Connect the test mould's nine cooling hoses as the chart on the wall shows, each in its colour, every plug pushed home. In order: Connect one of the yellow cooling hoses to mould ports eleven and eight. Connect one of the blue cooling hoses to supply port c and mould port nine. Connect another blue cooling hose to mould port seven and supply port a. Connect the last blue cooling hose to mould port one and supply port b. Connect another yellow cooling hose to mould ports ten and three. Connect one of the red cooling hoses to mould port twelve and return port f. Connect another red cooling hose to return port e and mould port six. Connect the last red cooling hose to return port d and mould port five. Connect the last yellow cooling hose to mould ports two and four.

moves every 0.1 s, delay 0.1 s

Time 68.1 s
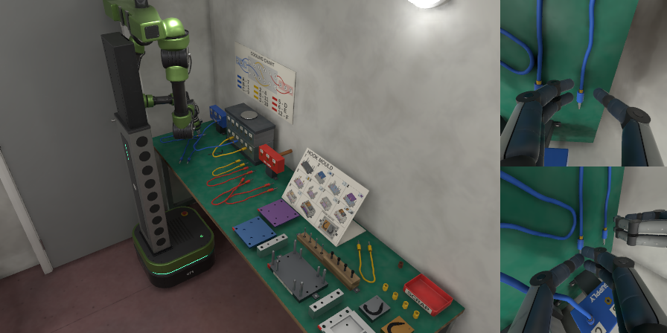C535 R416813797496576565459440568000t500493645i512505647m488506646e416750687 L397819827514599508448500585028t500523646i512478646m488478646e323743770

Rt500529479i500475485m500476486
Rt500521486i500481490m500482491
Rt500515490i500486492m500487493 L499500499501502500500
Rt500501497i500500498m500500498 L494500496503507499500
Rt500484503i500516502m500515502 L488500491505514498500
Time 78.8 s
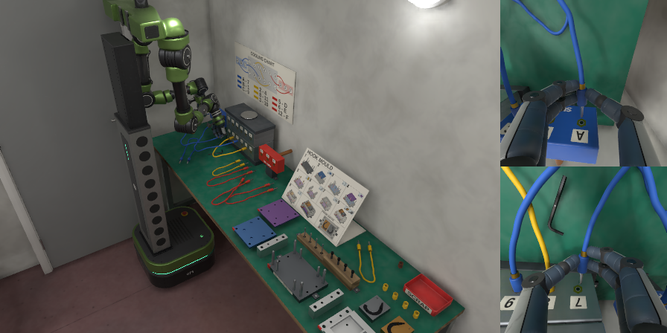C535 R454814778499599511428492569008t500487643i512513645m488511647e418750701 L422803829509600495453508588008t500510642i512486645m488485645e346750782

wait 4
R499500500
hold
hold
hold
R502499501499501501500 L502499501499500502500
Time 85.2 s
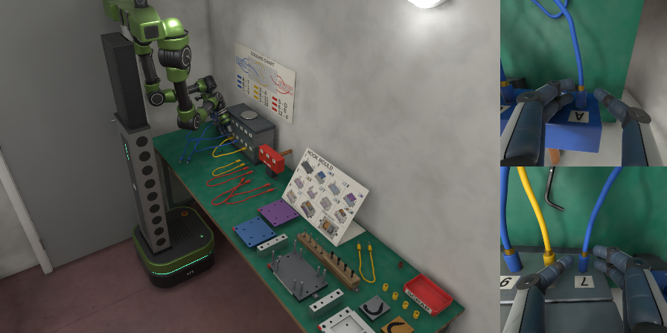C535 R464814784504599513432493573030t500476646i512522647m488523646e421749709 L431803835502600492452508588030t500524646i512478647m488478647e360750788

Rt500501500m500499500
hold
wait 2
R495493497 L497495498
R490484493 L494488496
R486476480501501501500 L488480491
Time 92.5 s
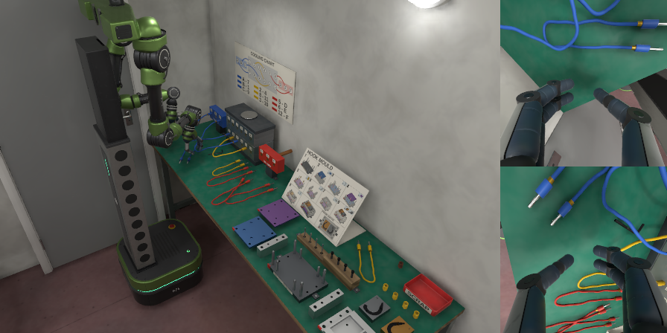C535 R422809730520597515570475567028t500477646i512522646m488522646e395740652 L386798769495597523489522403028t500523645i512478646m488478647e310736743

R488509511492522509500 L492509491500458500500
R488509511492522509500 L493508491501458499500
R488509512493522509500 L493508492501458499500
R488509512494522507500 L493508491501458500500
R488509511496522506500 L493508491501458500500
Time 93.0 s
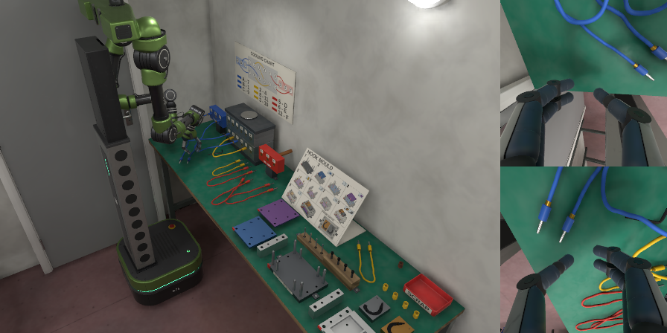C535 R417813734511599500589490545028t500477646i512522646m488522646e398741661 L383801765483597517542523412028t500523645i512478646m488478647e306734740

R488509511498523504500 L493508491500458500500
R488509510498523504500 L493509492500457500500
R488509511499524503500 L492509492500457500500
R488508510499523503500 L492509492501457500500
R488508509499522503500 L493508492501458500500
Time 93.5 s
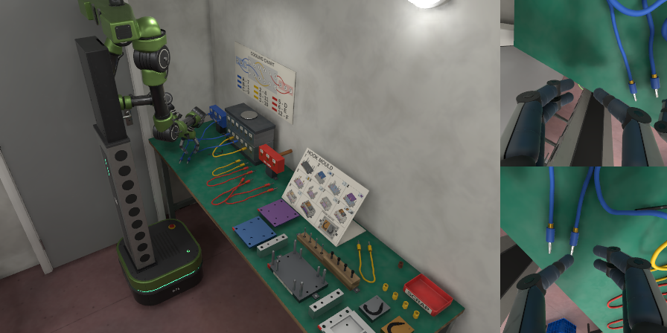C535 R413817739505600494599496517028t500477646i512522646m488522646e399740666 L380804762476597505582523448028t500523645i512478646m488478647e300731739

R490507508499519503500 L493508492501460500500
R492506507500516502500 L494507493501462500500
R494505505500512502500 L494506494500469500500
R495503504500509501500 L496504495500476500500
L497503496500485500500
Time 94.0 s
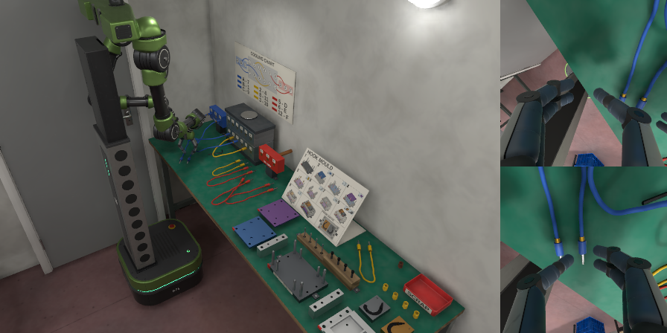C535 R409819742500600492600499494028t500477646i512522646m488522646e400740666 L378807760475597494597524493028t500523645i512478646m488478647e295729740

R498501501
hold
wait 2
L500499500
R500501499
R501509499500501501500
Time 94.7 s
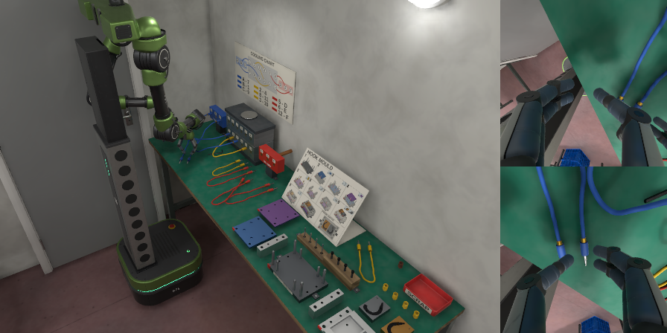C535 R409820742500600492600500490028t500477646i512522646m488522646e400740666 L377808759476597491597524503028t500523645i512478646m488478647e293728741

R502519500
R502526500
R502529500t500503499i500497500m500497500
R501525500t500506498i500497499m500497499
R501520499t500503500i500498500m500498500
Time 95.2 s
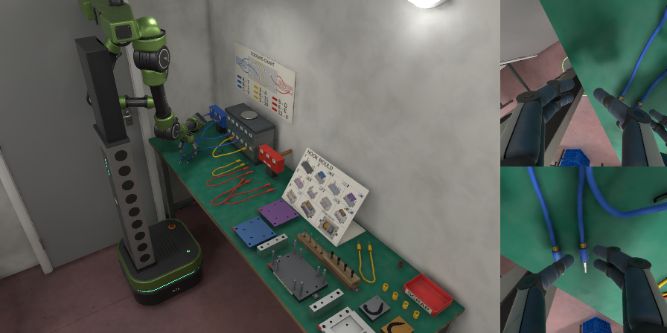C535 R409826742499600492599500490027t500477646i512522646m488521646e401740669 L377808759476597491597524503028t500523645i512478646m488478647e293728741

R500512500t500505498i500496499m500496499
Rt500511496i500491498m500491498
Rt500502500i500500501m500499500
Rt500504499i500497500m500497499
Rt500510496i500493498m500491497
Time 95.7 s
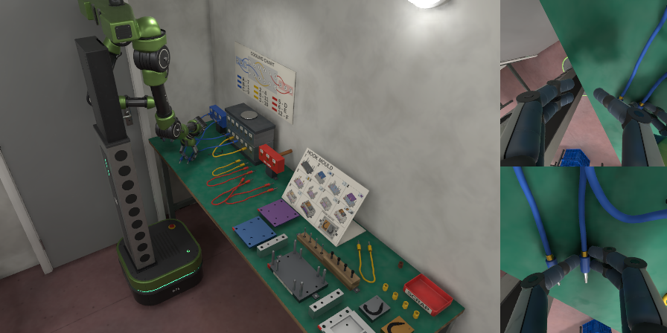C535 R410831743499600492599500489012t500486643i512515644m488516645e401740671 L377808759476597491597524503028t500523645i512478646m488478647e293728741

Rt500516492i500488496m500487495
Rt500514493m500487495
Rt500515493i500488496m500486495
Rt500514494
hold
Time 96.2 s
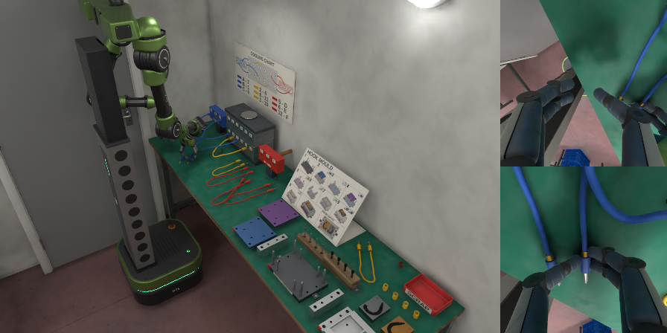C535 R410831743499600492599500489008t500489642i512514644m488515645e401740671 L377808759476597491597524503028t500523645i512478646m488478647e293728741

hold
R501492498 L507504493499500497500
R506483497500499500500t500518491i500485495m500483493 L515510487497501494500
R520477495500493500500t500520490i500484494m500482492 L527517477495502490500
R536476493500485500500i500483493m500481492 L536522471493503487500
R549482490500478500500 L541525467492504485500
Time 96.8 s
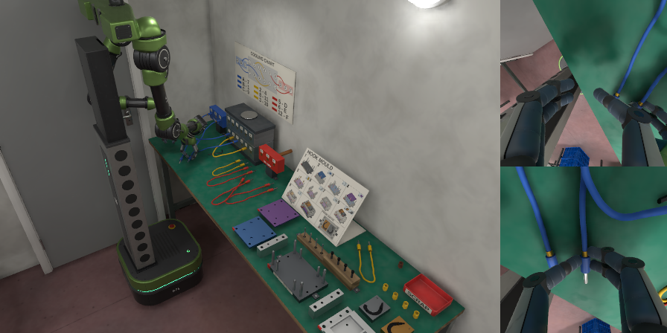C535 R411828742499600492600500491008t500489642i512513645m488515645e401740670 L381810756480597490598520501028t500523645i512478646m488478647e294729743

R555487489500475500500 L541525467492504485500
R550493490499477500500 L535521471493503487500
R539495492499481500500 L527516477495502490500
R524497494499487500500 L517510485
hold
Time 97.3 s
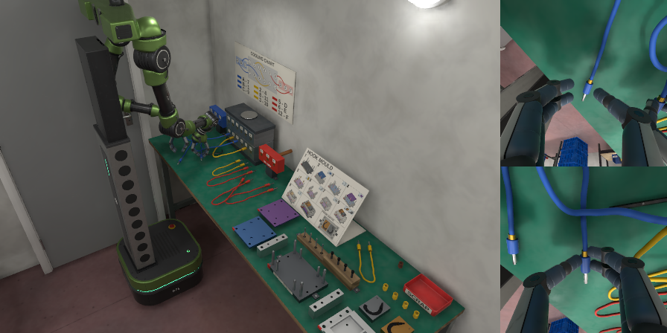C535 R429823739501600493598501519008t500489642i512513645m488515645e406739675 L396819745496598481600503496028t500523645i512478646m488478647e300732751

R504499497 L503502496499500498500
L500500498
hold
hold
hold
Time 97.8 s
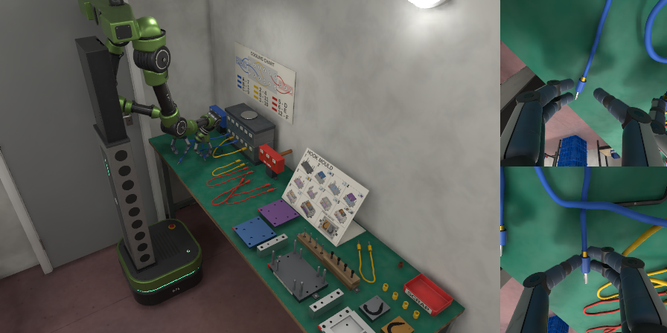C535 R432823738501600492597501525008t500489642i512513645m488515645e407739677 L398820743499598480600500495028t500523645i512478646m488478647e301733752

hold
R500499500
hold
L499500500
R500500500
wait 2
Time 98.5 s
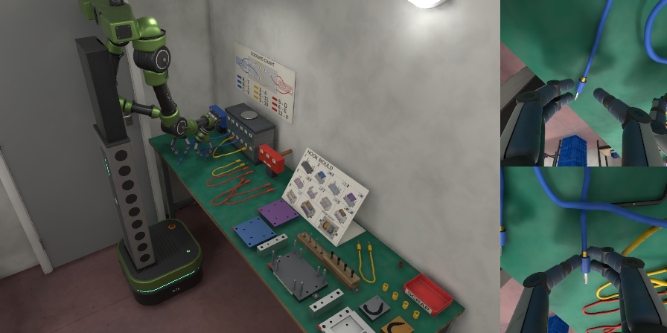C535 R433823738501600492597501525008t500489642i512513645m488515645e407738677 L398820743499598480600500495028t500523645i512478646m488478647e301733752

hold
L499503496503505499500
L499508493505510499500
L498512490508515499500
L497516489509518499500
L497520490508516499500
